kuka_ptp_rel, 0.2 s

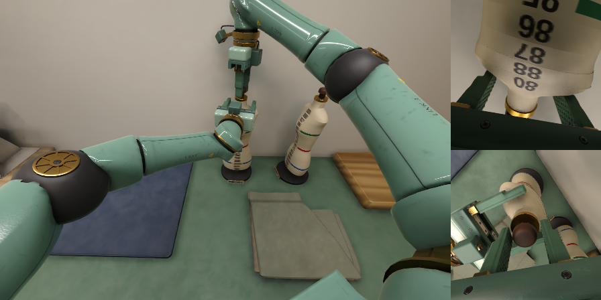R joints 107 30 -75 55 145 -146 -136, 593 -282 377, 0 1 -100, 65 -76 -1, 39. L joints 96 -21 -111 57 1 -49 -49, 599 -285 329, 79 -62 2, 62 79 0, 74. Torso joints 339. Base. Camera 140 -32 583, 69 -29 -66, -39 -92 0

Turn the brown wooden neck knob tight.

R: PTP_REL {A1 0.21, A2 0.21, A3 -0.47, A4 0.34, A5 -0.04, A6 0.48, A7 1.49}
R: GRIP(20.3)
L: GRIP(72.0)
